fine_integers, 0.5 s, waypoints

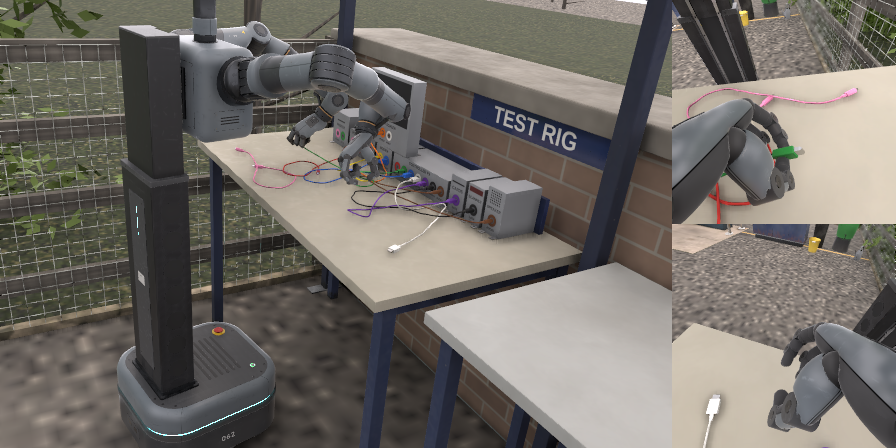R 280 -437 990, 4 -47 -88, -97 19 -15, 18, tips 17 23 108, 26 71 109, 6 44 75, -13 40 67. L 494 160 901, 7 47 -88, 98 11 14, 0, tips 17 -34 106, 25 -54 109, 6 -45 62, -14 -43 56. Base. Camera -771 -1589 1568, 59 70 -41, 78 -62 7
27959,-43690,99020,17509,-22004,5916,1820,1727,2251,10779,2612,7051,10911,560,4390,7452,-1308,4004,6701,49376,16031,90053,-18437,-21305,-6008,0,1690,-3447,10649,2454,-5375,10892,560,-4515,6246,-1359,-4324,5643,0,0,0

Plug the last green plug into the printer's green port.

27944,-43665,99035,17508,-22002,5921,1842,1732,2229,10780,2578,7066,10914,560,4391,7462,-1304,4004,6690,49416,16244,90042,-18436,-21296,-6041,0,2181,-5383,9625,2352,-3546,9456,560,-4581,6249,-1361,-4321,5652,7,0,5
